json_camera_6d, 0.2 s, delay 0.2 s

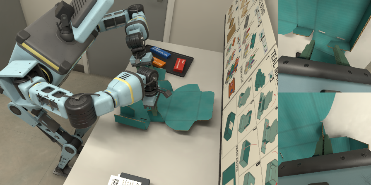R 75 92 1106, 20 77 61, -30 64 -71, 2. L 44 -95 1283, 32 77 56, -90 6 43, 55. Base. Camera 893, 4 -73 -68
{"right": {"position": [0.075, 0.092, 1.106], "rotation": [0.932, 0.045, -0.361, -0.304, 0.640, -0.706], "gripper": 0.002}, "left": {"position": [0.044, -0.095, 1.283], "rotation": [-0.300, 0.641, -0.706, -0.899, 0.058, 0.434], "gripper": 0.055}, "base": [0.000, 0.000, 0.000]}

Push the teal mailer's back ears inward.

{"right": {"position": [0.053, 0.085, 1.110], "rotation": [0.830, -0.187, -0.526, -0.298, 0.649, -0.700], "gripper": 0.003}, "left": {"position": [0.044, -0.091, 1.288], "rotation": [-0.298, 0.642, -0.706, -0.900, 0.058, 0.433], "gripper": 0.056}, "base": [0.000, 0.000, 0.000]}
